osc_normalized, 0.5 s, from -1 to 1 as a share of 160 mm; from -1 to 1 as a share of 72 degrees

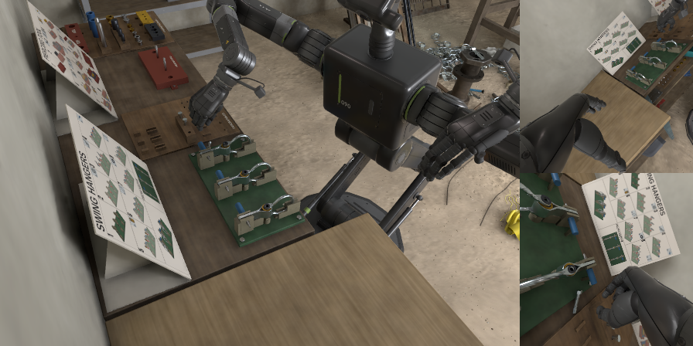R 463 -276 83, 7 -34 -94, 98 21 0, 8, tips 15 29 124, 16 61 125, 7 43 75, -10 40 66, -22 39 60. L 326 366 312, 0 0 -100, -87 49 0, 96, tips 15 12 123, 21 -106 124, 4 -106 125, -13 -107 122, -28 -104 102. Base. Camera 999 546 861, -48 -52 -71, -75 67 2

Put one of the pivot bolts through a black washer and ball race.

[-0.016, -0.001, -0.010, 0.041, 0.015, 0.283, 0.89, 0.001, 0.008, -0.003, 0.002, 0.004, -0.002, 0.000, 0.000, 0.000, 0.000, 0.008, -0.001, 0.000, 0.000, 0.000, -0.002, -0.001, 0.001, 0.000, 0.000, 0.000, -1.00, 0.000, 0.000, 0.000, 0.000, 0.000, 0.000, 0.000, 0.000, 0.000, 0.000, 0.000, 0.000, 0.000, 0.000, 0.000, 0.000, 0.000, 0.000]
